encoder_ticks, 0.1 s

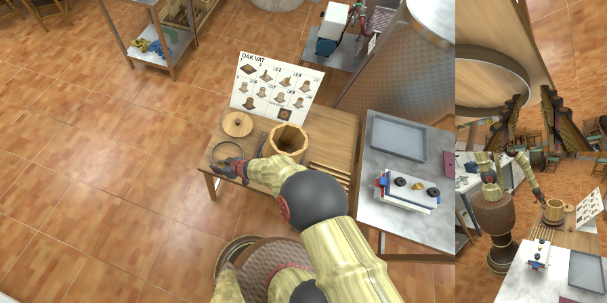R joints -46 -6 96 65 108 26 -137, 326 473 825, 4 64 -76, -99 15 8, 30. Torso joints 292. Base. Camera 28 229 1762, 37 23 -90, 53 -85 0
1527,1985,3143,2793,3282,2349,490,30,292,0,0,2048

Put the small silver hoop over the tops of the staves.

1527,2012,3148,2776,3316,2354,454,30,292,0,0,2048
